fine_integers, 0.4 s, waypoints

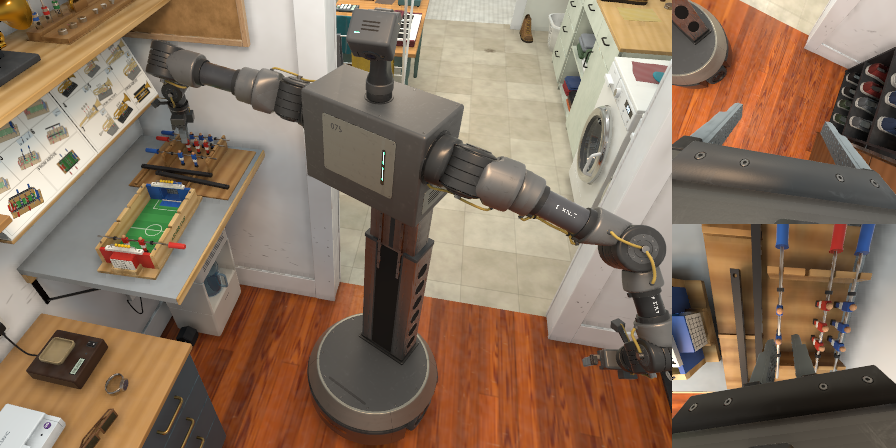R 101 -817 1094, 1 -11 -99, -74 -67 7, 22. L -67 710 902, -41 -17 -90, -54 84 9, 110. Base. Camera 893 562 2074, -55 -46 -70, -63 78 -2
10147,-81746,109444,27806,-12371,758,2202,-6692,70986,90241,7889,-25690,579,11000,0,0,0

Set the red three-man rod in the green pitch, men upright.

4783,-85079,108333,26730,-16393,63,2202,-6713,70999,90219,7888,-25691,578,11000,1,-1,0
